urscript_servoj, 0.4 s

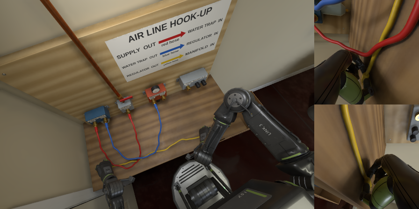R joints 88 6 -134 118 62 -107 122, 323 -177 0, -17 -66 -73, 97 -25 1, 2, tips 17 34 105, 18 60 106, 6 43 65, -10 41 58, -21 40 52. L joints -2 48 -6 108 7 -58 -1, 467 466 0, 17 63 -76, -97 26 -1, 3, tips 17 -35 105, 19 -61 106, 6 -45 64, -10 -42 58, -21 -41 52. Torso joints 453. Base. Camera 287 105 854, 40 -12 -91, -49 -86 -11
servoj([1.5405, 0.1036, -2.3435, 2.0602, 1.0836, -1.8714, 2.1280]) # right
rq_move(249) # right
set_thumb([0.017, 0.034, 0.105]) # right
set_index([0.018, 0.060, 0.106]) # right
set_middle([0.006, 0.043, 0.065]) # right
set_ring([-0.010, 0.041, 0.058]) # right
set_little([-0.021, 0.040, 0.052]) # right
servoj([-0.0425, 0.8342, -0.1100, 1.8813, 0.1204, -1.0126, -0.0257]) # left
rq_move(248) # left
set_thumb([0.017, -0.035, 0.105]) # left
set_index([0.019, -0.061, 0.106]) # left
set_middle([0.006, -0.045, 0.064]) # left
set_ring([-0.010, -0.042, 0.058]) # left
set_little([-0.021, -0.041, 0.052]) # left
set_torso([0.453])
set_base([0.000, 0.000, 0.0000])

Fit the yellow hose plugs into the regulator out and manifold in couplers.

servoj([1.5550, 0.0981, -2.3493, 2.0668, 1.0985, -1.8619, 2.1315]) # right
rq_move(255) # right
set_thumb([0.019, 0.044, 0.101]) # right
set_index([0.020, 0.051, 0.102]) # right
set_middle([0.006, 0.045, 0.062]) # right
set_ring([-0.011, 0.042, 0.056]) # right
set_little([-0.022, 0.042, 0.051]) # right
servoj([-0.0607, 0.8405, -0.1023, 1.8951, 0.1227, -1.0178, -0.0215]) # left
rq_move(255) # left
set_thumb([0.018, -0.045, 0.101]) # left
set_index([0.020, -0.052, 0.102]) # left
set_middle([0.006, -0.044, 0.063]) # left
set_ring([-0.010, -0.042, 0.056]) # left
set_little([-0.021, -0.042, 0.052]) # left
set_base([0.000, 0.000, -0.0001])
